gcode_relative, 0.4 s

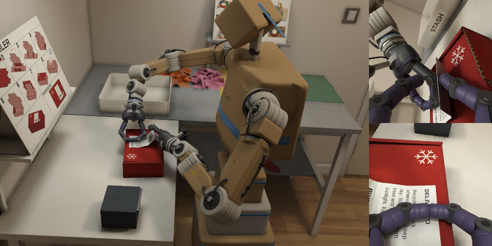R 457 4 872, 4 77 -64, 100 -1 5, 0, tips 0 -7 128, 0 3 129. L 373 -3 916, 49 -84 -21, -42 -2 -91, 19, tips 0 19 146, 0 -16 147. Base. Camera 352 1181 1680, -7 -85 -52, -100 5 6

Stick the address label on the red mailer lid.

T1 G91 G1 X0.3 Y-0.4 Z-0.2
T2 G91 G1 X-17.0 Y5.4 Z0.5 A0.0 B0.0 C0.0 S19.7
T2 M100 (thumb) 0.0 -2.1 0.5
